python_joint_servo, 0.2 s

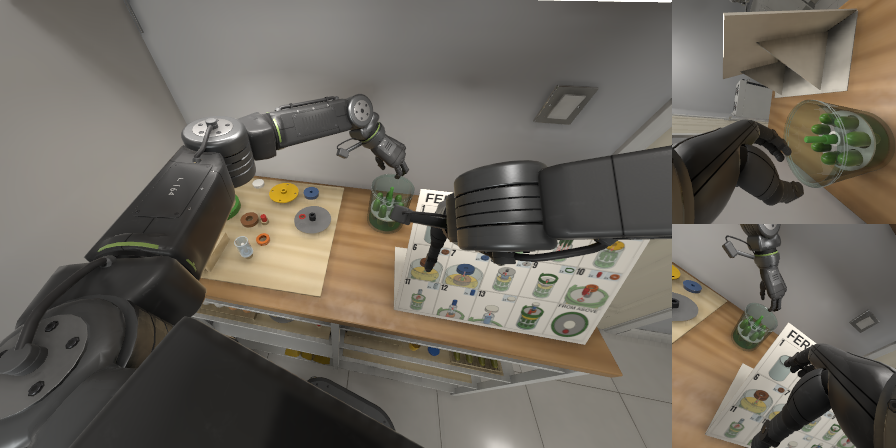R joints 135 23 -116 133 -100 68 -70, 402 -30 1105, 0 0 -100, 100 0 0, 81, tips 13 -10 103, 18 89 104, 3 90 105, -11 90 102, -24 88 86. L joints 91 31 -94 64 120 -52 -90, 672 106 1036, 51 -5 -86, 20 98 6, 35, tips 12 -16 105, 20 -63 106, 6 -63 106, -8 -34 55, -18 -33 50. Torso joints 755. Base. Head 24 49. Camera 126 32 1421, 59 27 -76, 41 -91 0
right.servo_j([2.360, 0.394, -2.027, 2.314, -1.749, 1.188, -1.217])
right.gripper.move(0.081)
right.move_thumb(0.013, -0.010, 0.103)
right.move_index(0.018, 0.089, 0.104)
right.move_middle(0.003, 0.090, 0.105)
right.move_ring(-0.011, 0.090, 0.102)
right.move_little(-0.024, 0.088, 0.086)
left.servo_j([1.581, 0.533, -1.634, 1.110, 2.093, -0.908, -1.576])
left.gripper.move(0.035)
left.move_thumb(0.012, -0.016, 0.105)
left.move_index(0.020, -0.063, 0.106)
left.move_middle(0.006, -0.063, 0.106)
left.move_ring(-0.008, -0.034, 0.055)
left.move_little(-0.018, -0.033, 0.050)
torso.move(0.755)
base.move(0.000, 0.000, 0.000)
head.move(0.419, 0.860)

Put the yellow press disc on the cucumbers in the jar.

left.servo_j([1.625, 0.643, -1.670, 1.191, 2.056, -0.905, -1.382])
left.gripper.move(0.041)
left.move_thumb(0.012, -0.012, 0.105)
left.move_index(0.020, -0.066, 0.106)
left.move_middle(0.006, -0.067, 0.105)
